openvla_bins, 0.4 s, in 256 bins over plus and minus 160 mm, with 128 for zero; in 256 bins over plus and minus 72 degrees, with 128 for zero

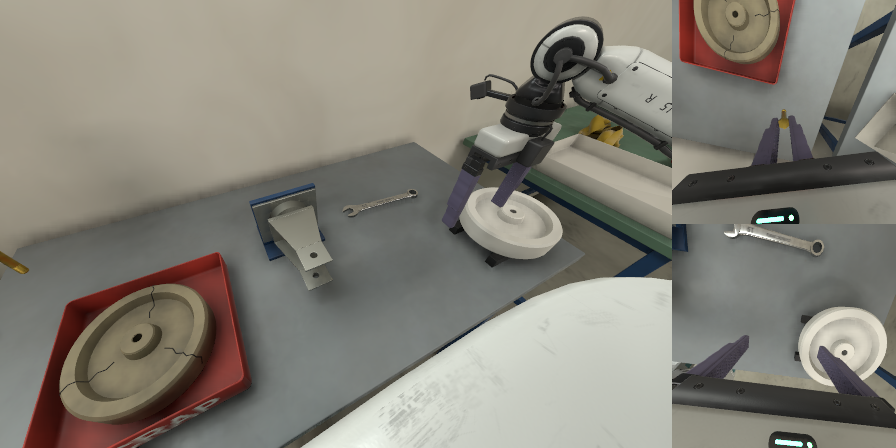R 277 -30 478, -1 70 71, 90 -30 32, 128. L -535 20 351, 0 70 71, -66 54 -52, 18. Base. Head -29 46. Camera 452, 0 -70 -71

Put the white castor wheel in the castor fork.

190 121 153 128 128 128 255 128 128 128 128 128 128 0 128 128 128 128 128
